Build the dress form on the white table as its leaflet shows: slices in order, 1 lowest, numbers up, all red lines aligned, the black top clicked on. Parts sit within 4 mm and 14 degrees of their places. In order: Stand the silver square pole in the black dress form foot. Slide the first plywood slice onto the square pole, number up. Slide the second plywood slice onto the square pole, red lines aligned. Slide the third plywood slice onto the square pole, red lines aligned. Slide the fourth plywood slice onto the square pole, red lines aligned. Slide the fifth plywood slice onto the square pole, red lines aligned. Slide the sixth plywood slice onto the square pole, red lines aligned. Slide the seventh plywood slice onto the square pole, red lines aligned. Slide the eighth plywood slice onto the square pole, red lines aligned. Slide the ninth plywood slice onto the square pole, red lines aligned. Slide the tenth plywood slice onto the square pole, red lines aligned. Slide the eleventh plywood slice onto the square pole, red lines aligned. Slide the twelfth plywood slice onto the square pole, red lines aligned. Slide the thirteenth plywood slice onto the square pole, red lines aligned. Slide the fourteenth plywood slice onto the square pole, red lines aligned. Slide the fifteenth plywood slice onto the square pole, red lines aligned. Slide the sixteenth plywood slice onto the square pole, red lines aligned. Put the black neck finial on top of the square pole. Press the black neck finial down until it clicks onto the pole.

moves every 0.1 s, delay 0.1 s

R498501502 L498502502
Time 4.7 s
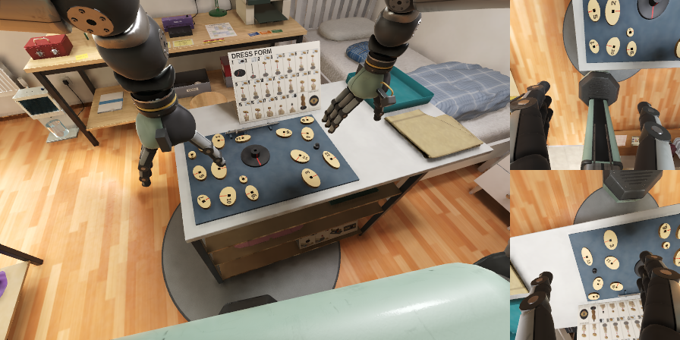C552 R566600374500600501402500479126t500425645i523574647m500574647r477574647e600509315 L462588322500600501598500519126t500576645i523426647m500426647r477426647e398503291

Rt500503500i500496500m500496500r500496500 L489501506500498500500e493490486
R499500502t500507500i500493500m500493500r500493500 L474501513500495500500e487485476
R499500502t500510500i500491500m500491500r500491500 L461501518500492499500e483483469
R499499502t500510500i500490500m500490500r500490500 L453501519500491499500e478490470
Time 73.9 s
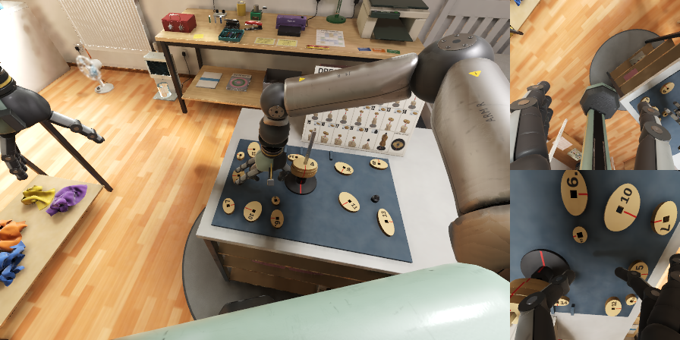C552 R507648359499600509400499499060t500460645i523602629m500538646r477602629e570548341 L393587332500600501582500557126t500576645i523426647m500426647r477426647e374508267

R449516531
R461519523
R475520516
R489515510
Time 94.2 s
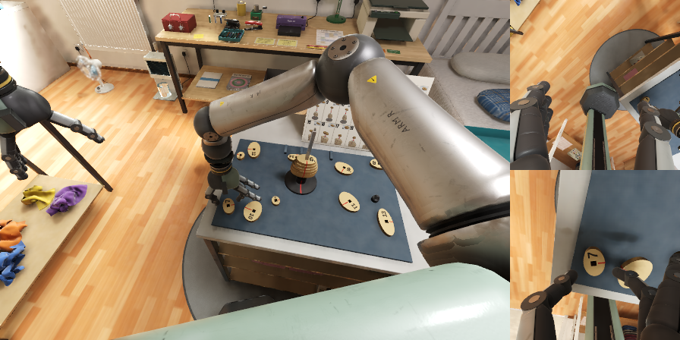C552 R476656342501599489598501518052t500464645i523603629m500534647r477599632e535547340 L393587332500600501582500557126t500576645i523426647m500426647r477426647e374507267

R500510502t500502500m500498500r500503497
R500518502t500505500m500495500
R500519502
R500515502t500505500m500495500
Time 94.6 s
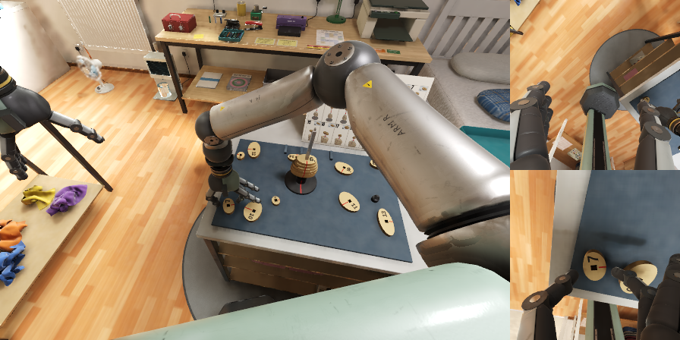C552 R476661342501599489598501518045t500467645i523603629m500531647r477599633e534550340 L393587332500600501582499557126t500576645i523426647m500426647r477426647e374507267

R500512502t500505500m500495500
R500508502t500505500m500495500
R500505502t500505500m500495500
Rt500501500m500499500
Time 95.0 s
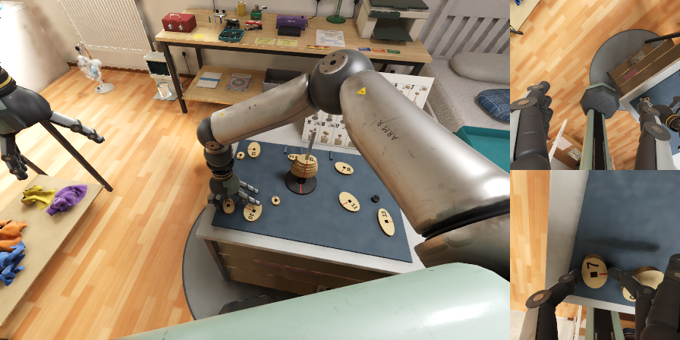C552 R476664342501599489598501518036t500472645i523603629m500526647r477599633e534552340 L393587332500600501582499557126t500576645i523426647m500426647r477426647e374507267

Rt500503499i500499501m500494498r500503497
R501500502t500507498i500496504m500489497r500499500
R505486503500501500500i500493506r500496503
R510469506500504500500t500507498i500493506r500495504e521468503
R517458509501512500500i500494505r500497502e532463503
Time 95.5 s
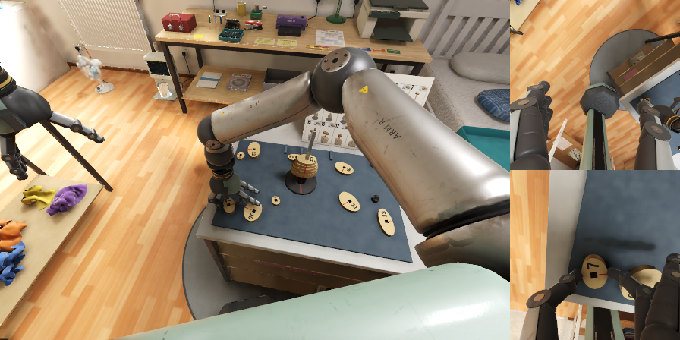C552 R478659342501599490599501516035t500472645i523598633m500525646r477593637e537547340 L393588332500600501582499557126t500576645i523426647m500426647r477426647e374507267

R524456511501521499500i500493505r500498501e541464502
R527457512501528499500i500494504r500498501
R527458513501533499500r500496503
R528460513501535499500i500496503r500494503
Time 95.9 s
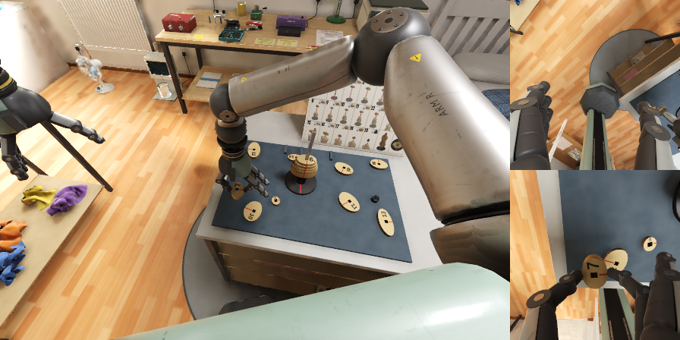C552 R486642346499600492599500489035t500473645i523591639m500525646r477590639e549538341 L393588332500600501582499557126t500576645i523426647m500426647r477426647e374508267

R529462513500535500500i500495503r500496502
R530462514500535500500i500497502e546475489
R530462514500535500500r500497502e541467484
R530462514500535500500e540466480
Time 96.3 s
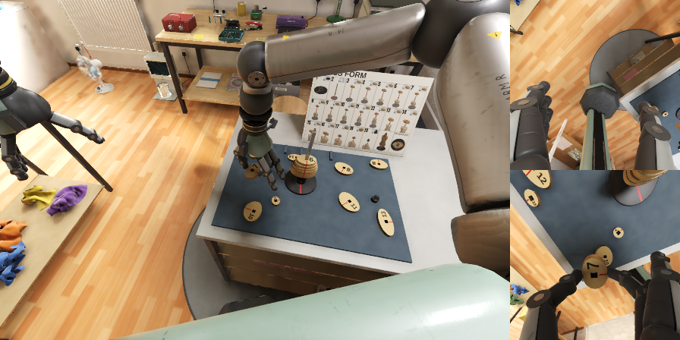C552 R500622352495600495576501435035t500473645i523586642m500525646r477585642e570527337 L393588332500600501582499557126t500576645i523426647m500426647r477426647e373508267

R532463515500536501500e540467477
R533465515499535501500r500499500e540473476
R535467516499535501500e540475474
R539471518498534501500e540479472
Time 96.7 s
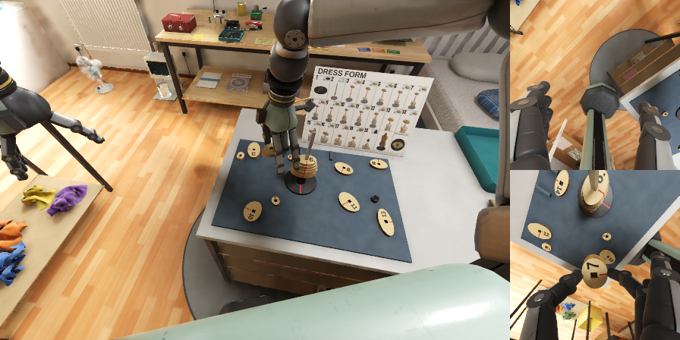C552 R514605358491600498532501405035t500473645i523586642m500525646r477581644e584517330 L393588332500600501582499557126t500576645i523426647m500426647r477426647e373508267

R542475519498532502500r500498501e541485472
R543486519499523501500
R542495520499515501500
R533504516499508500500
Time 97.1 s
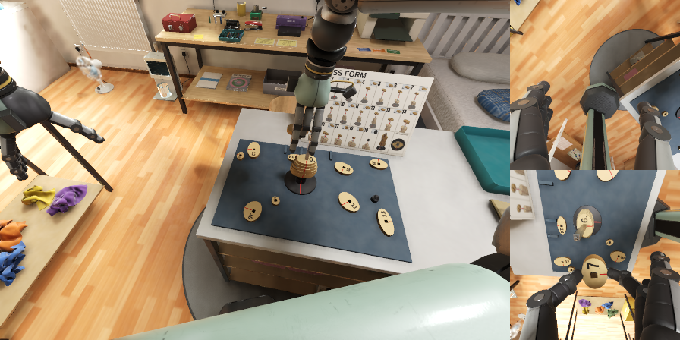C552 R532596365489599501492500400035t500473645i523586642m500525646r477580644e596515323 L393588332500600501582499557126t500576645i523426647m500426647r477426647e373508267

R522508511
R511506507
hold
hold
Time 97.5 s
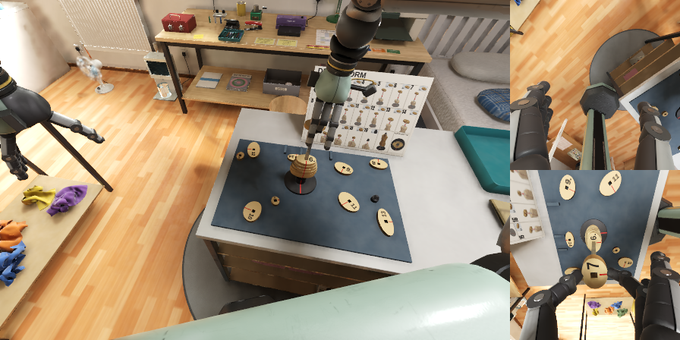C552 R541598368489599501487499401035t500473645i523586642m500525646r477580645e598517322 L393588332500600501582500557126t500576645i523426647m500426647r477426647e373508267

hold
hold
R500503502500501501500
R500505502
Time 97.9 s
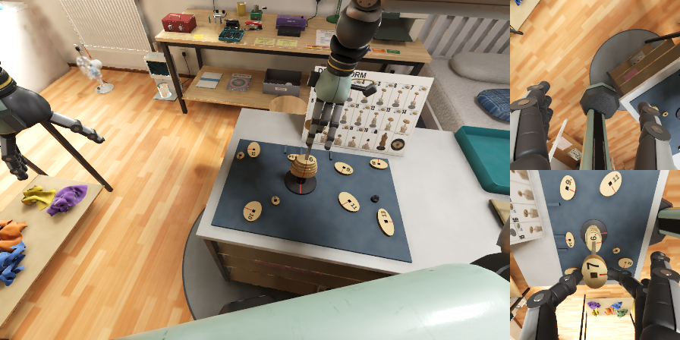C552 R541598368489599501487499401035t500473645i523586642m500525646r477580645e599517322 L393588332500600501582500557126t500576645i523426647m500426647r477426647e373508267

R500506502499501501500
R500506502
R500506503
R500506502
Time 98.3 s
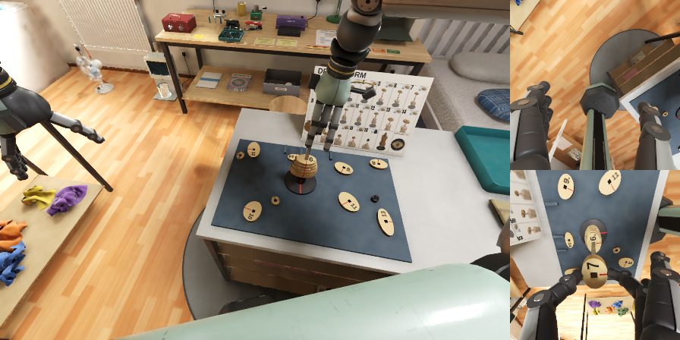C552 R541600368488599500486499401035t500473645i523586642m500525646r477580645e599518322 L393588332500600501582500557126t500576645i523426647m500426647r477426647e373508267

R499506502
R499506502
R500506502
R500506502
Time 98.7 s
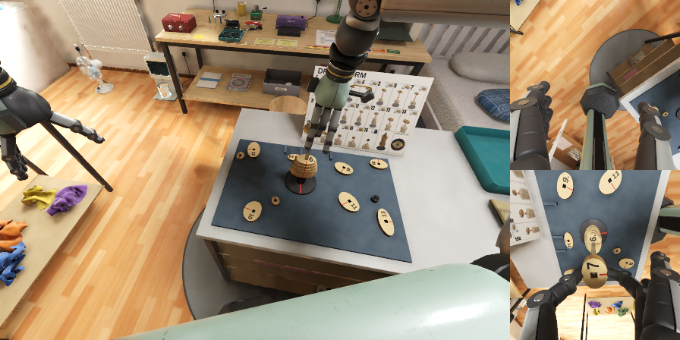C552 R541602368488599501486499401035t500473645i523586642m500525646r477580645e599519322 L393588332500600501582500557126t500576645i523426647m500426647r477426647e373508267

hold
hold
hold
R500511502500500503500
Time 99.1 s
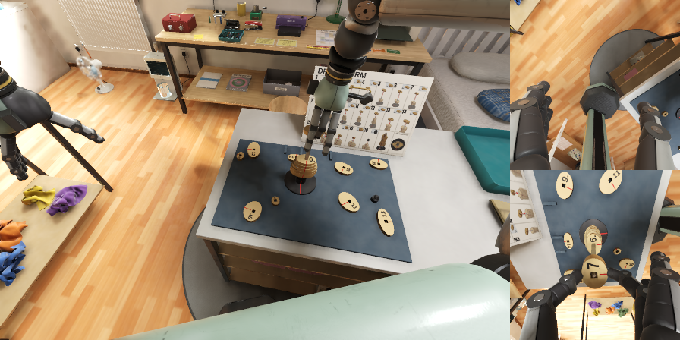C552 R541603368488599501486499401035t500473645i523586642m500525646r477580645e600520323 L393588332500600501582500557126t500576645i523426647m500426647r477426647e373508267

R501522502501499506500t500505499i500501499m500491498r500500499
R503526502501499511500i500502499m500492498r500501499
R503524502502500515500r500503498
R503523501502500517500i500501499r500504498e543523470
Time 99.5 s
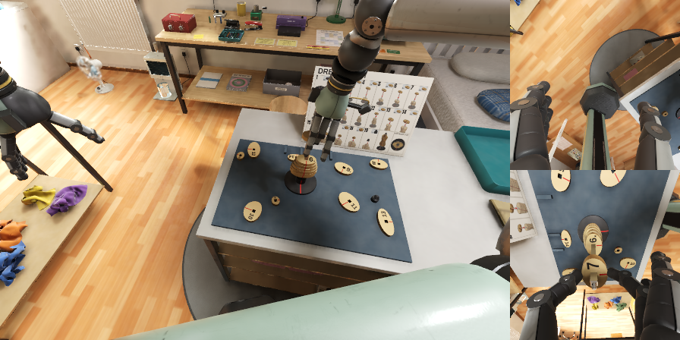C552 R541611368476597502487498401035t500472645i523588641m500525646r477580644e609528319 L393588332500600501582499557126t500576645i523426647m500426647r477426647e373508267

R502522501502499517500i500504497m500493498r500504498
R502523502502499517500
R502524502502500516500r500502499
R502528502501500513500r500502499
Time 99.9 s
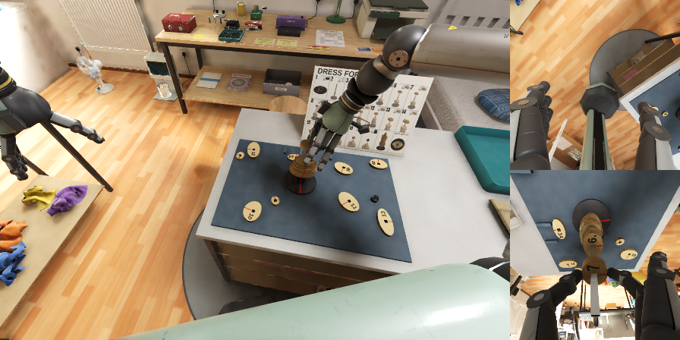C552 R542620369453588505488499401035t500472645i523588641m500525646r477584642e619539312 L393588332500600501582500557126t500576645i523426647m500426647r477426647e373508267

R502530502501500509500t500504499i500505497
R501527502
R500520502
R499511502
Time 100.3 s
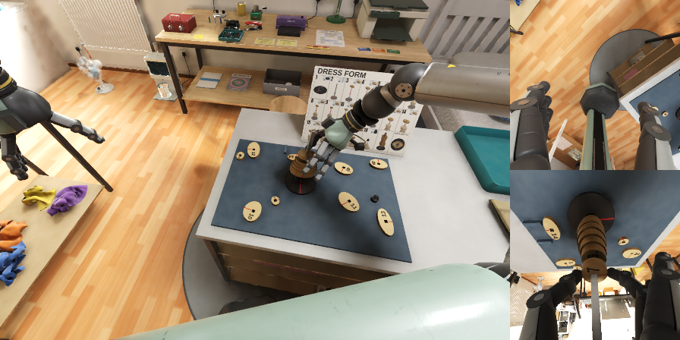C552 R542631368444583506488499401035t500472645i523592638m500525646r477585641e621545311 L393588332500600501582500557126t500576645i523426647m500426647r477426647e373508267

hold
hold
hold
hold
hold
